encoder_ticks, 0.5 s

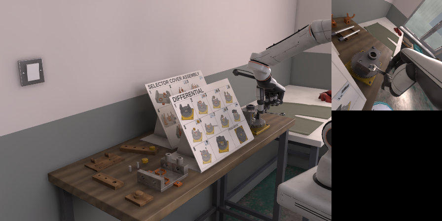R joints 1 -6 125 -64 67 80, 502 -140 966, 2 -3 -100, 26 -97 3, 0, tips 24 52 155, 26 80 157, 9 63 91, -14 60 82, -31 59 74. Torso joints 441. Base. Camera -462 1140 1457, 77 -57 -29, -60 -80 -2
2064,1984,3465,1324,2816,2953,0,24,52,155,26,80,157,9,63,91,-14,60,82,-31,59,74,441,0,0,2048

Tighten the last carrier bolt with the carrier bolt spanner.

2051,1997,3450,1321,2859,2965,0,24,56,152,27,75,155,9,63,91,-15,60,81,-31,59,74,441,0,0,2048
